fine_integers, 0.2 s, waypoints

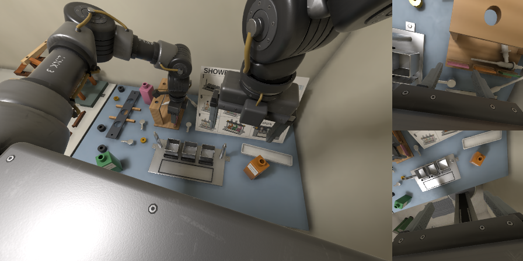R 318 -19 392, 0 0 -100, 0 -100 0, 110. L 524 243 81, -2 16 -99, 100 8 -1, 64. Base. Camera 117 19 678, 50 15 -85, 29 -96 0
31752,-1930,39227,-31411,23,2,11000,52397,24327,8124,-20449,-22200,-1545,6437,0,0,0

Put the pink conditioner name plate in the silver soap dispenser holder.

31657,-1882,39220,-31412,18,3,11000,52598,24366,7300,-20081,-22406,-1874,6437,2,0,-1
